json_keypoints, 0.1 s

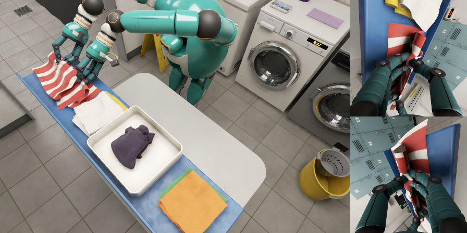R 673 -71 1230, 81 1 -59, -57 24 -78, 0, tips 0 -8 145, 12 3 146, -12 4 147. L 675 65 1230, 81 0 -58, 57 25 79, 0, tips 0 7 144, 12 -4 147, -12 -1 145. Base. Camera 841 660 1809, -41 -37 -83, -69 72 2
{"right": {"points": [576.3, -72.5, 1300.6, 679.2, -73.7, 1238.0, 667.8, -68.9, 1222.3], "thumb": [0.0, -7.5, 145.2], "index": [11.5, 3.0, 146.1], "middle": [-11.5, 3.7, 146.5]}, "left": {"points": [577.5, 64.2, 1299.9, 680.5, 67.1, 1237.6, 669.2, 62.1, 1221.9], "thumb": [0.0, 7.3, 144.4], "index": [11.5, -3.5, 147.2], "middle": [-11.5, -1.1, 144.9]}, "base": [0.0, 0.0, 0.000]}

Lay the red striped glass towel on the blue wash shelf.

{"right": {"points": [569.7, -72.4, 1300.0, 672.6, -73.6, 1237.5, 661.2, -68.8, 1221.8], "thumb": [0.0, 23.3, 124.4], "index": [11.5, -21.0, 131.8], "middle": [-11.5, -21.4, 131.3]}, "left": {"points": [570.8, 64.8, 1299.4, 673.8, 67.7, 1237.0, 662.5, 62.7, 1221.3], "thumb": [0.0, -22.3, 125.2], "index": [11.5, 23.6, 131.4], "middle": [-11.5, 19.6, 132.1]}}
